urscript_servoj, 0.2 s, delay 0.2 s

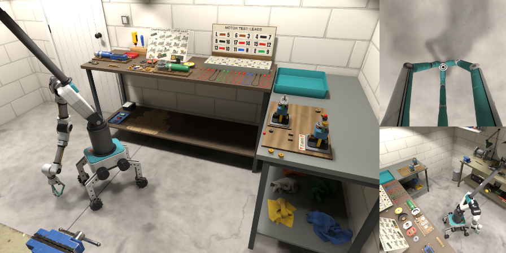R joints 31 10 -52 48 15 -45 46, 430 -153 12, 0 0 -100, 100 -10 0, 15, tips 0 -12 198, 12 7 199, -13 8 199. Torso joints 76. Base. Camera 318 1747 1658, -47 -70 -54, -82 57 -2
servoj([0.5422, 0.1732, -0.9050, 0.8310, 0.2671, -0.7807, 0.8053])
rq_move(233)
set_thumb([0.000, -0.012, 0.198])
set_index([0.012, 0.007, 0.199])
set_middle([-0.013, 0.008, 0.199])
set_torso([0.076])
set_base([0.000, 0.000, 0.0000])

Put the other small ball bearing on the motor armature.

servoj([0.5204, 0.2004, -0.8940, 0.9137, 0.2553, -0.8278, 0.8155])
rq_move(255)
set_thumb([0.000, -0.001, 0.194])
set_index([-0.004, -0.002, 0.192])
set_middle([0.004, -0.003, 0.192])
